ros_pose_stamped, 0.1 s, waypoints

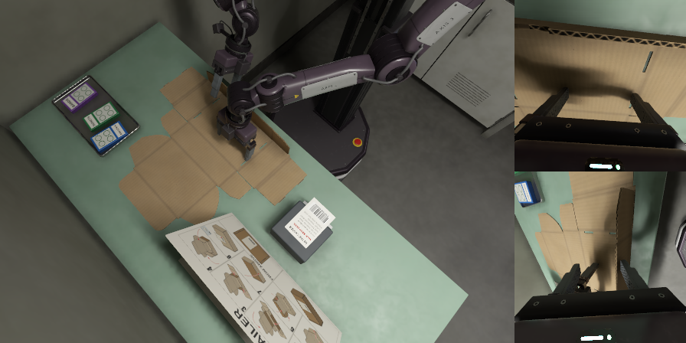R 444 -139 93, 54 9 -84, -84 1 -54, 71. L 519 -21 16, 18 0 -98, -1 100 0, 110. Base. Camera 760 313 902, -24 -24 -94, -72 70 1
right_pose: {position: {x: 0.4440, y: -0.1394, z: 0.0926}, orientation: {x: -0.683, y: 0.673, z: -0.166, w: 0.230}}
right_gripper: {position: 0.0705}
left_pose: {position: {x: 0.5186, y: -0.0206, z: 0.0162}, orientation: {x: -0.003, y: 0.996, z: 0.001, w: 0.093}}
left_gripper: {position: 0.1099}
base: {forward: 0.0000, left: 0.0000, turn_left: 0.000}

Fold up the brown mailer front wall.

right_pose: {position: {x: 0.4610, y: -0.1409, z: 0.0918}, orientation: {x: -0.679, y: 0.673, z: -0.189, w: 0.225}}
right_gripper: {position: 0.0700}
left_pose: {position: {x: 0.5136, y: -0.0192, z: -0.0041}, orientation: {x: 0.005, y: 0.996, z: 0.013, w: 0.088}}
left_gripper: {position: 0.1100}
base: {forward: -0.0001, left: 0.0002, turn_left: 0.000}
